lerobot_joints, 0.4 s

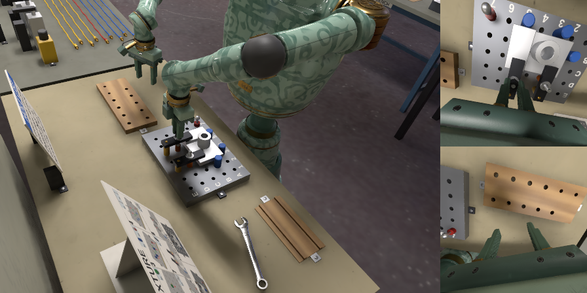R joints 17 66 -36 128 94 -108 -112, 304 -324 998, 1 0 -100, 26 -97 0, 56. L joints 92 -6 -124 85 -104 65 -119, 374 -53 968, 0 0 -100, 17 99 0, 16. Torso joints 473. Base. Camera 871 563 1681, -54 -47 -69, -72 68 10
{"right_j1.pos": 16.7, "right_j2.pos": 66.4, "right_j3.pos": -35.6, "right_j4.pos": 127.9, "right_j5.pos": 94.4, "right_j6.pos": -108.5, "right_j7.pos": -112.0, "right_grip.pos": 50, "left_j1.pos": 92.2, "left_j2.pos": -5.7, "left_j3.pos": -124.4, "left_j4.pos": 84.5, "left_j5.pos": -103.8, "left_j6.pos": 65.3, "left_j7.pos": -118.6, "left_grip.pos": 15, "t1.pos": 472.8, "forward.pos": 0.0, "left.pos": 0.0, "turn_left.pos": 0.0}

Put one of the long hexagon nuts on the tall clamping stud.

{"right_j1.pos": 16.9, "right_j2.pos": 66.3, "right_j3.pos": -35.7, "right_j4.pos": 127.9, "right_j5.pos": 94.5, "right_j6.pos": -108.7, "right_j7.pos": -111.9, "right_grip.pos": 50, "left_j1.pos": 93.3, "left_j2.pos": -6.7, "left_j3.pos": -126.1, "left_j4.pos": 84.0, "left_j5.pos": -101.3, "left_j6.pos": 63.7, "left_j7.pos": -147.8, "left_grip.pos": 25, "t1.pos": 472.8, "forward.pos": 0.0, "left.pos": 0.0, "turn_left.pos": 0.0}
